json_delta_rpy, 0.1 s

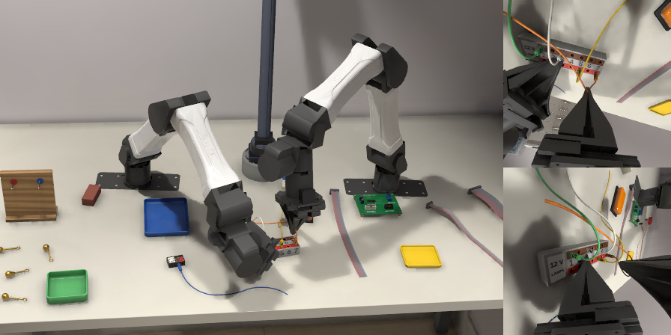R 328 -11 31, -44 61 -66, -36 55 75, 0. L 325 51 71, 30 8 -95, -32 95 -2, 0. Camera 1728 -114 1160, -83 4 -55, 2 100 5

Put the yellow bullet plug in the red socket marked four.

{"left": {"position": {"x": -2.1, "y": 1.8, "z": 1.1}, "rotation": {"roll": 0.1, "pitch": 0.4, "yaw": -2.1}}}
